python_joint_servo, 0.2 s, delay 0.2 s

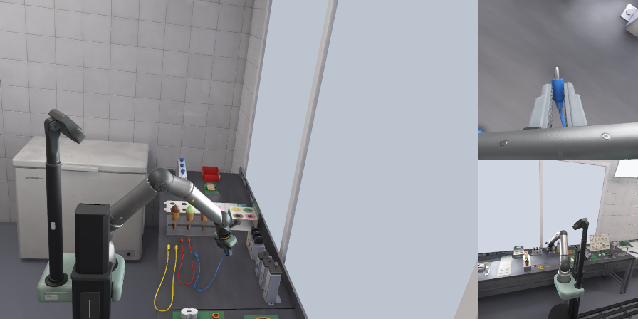R joints 106 35 23 100 0 30 -37, 102 -592 82, 22 -28 -93, -78 -62 0, 12. Torso joints 478. Base. Camera -1538 -220 1188, 92 -20 -35, -16 -98 13
arm.servo_j([1.844, 0.609, 0.396, 1.741, -0.008, 0.529, -0.638])
arm.gripper.move(0.012)
torso.move(0.478)
base.move(0.000, 0.000, 0.000)

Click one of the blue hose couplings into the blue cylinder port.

arm.servo_j([1.669, 0.686, 0.142, 1.572, -0.031, 0.525, -0.197])
arm.gripper.move(0.000)
